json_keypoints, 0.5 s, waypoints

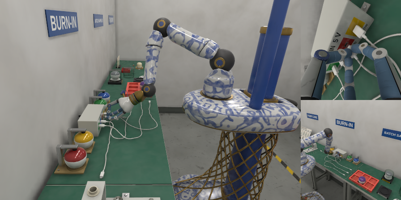R 603 -24 53, 81 0 -59, -59 2 -81, 6, tips 0 -6 141, 13 2 145, -13 2 145. Base. Camera 441 946 535, -5 -93 -37, -100 4 4
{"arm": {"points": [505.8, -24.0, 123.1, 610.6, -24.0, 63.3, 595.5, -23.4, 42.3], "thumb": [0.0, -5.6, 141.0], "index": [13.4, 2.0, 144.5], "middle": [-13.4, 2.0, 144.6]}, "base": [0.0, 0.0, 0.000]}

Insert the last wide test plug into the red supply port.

{"arm": {"points": [512.3, -22.0, 119.2, 615.4, -21.2, 56.9, 603.7, -20.8, 40.7], "thumb": [0.0, -5.6, 141.4], "index": [0.3, 0.0, 138.5], "middle": [-0.3, 0.0, 138.6]}, "base": [0.0, 0.2, 0.000]}
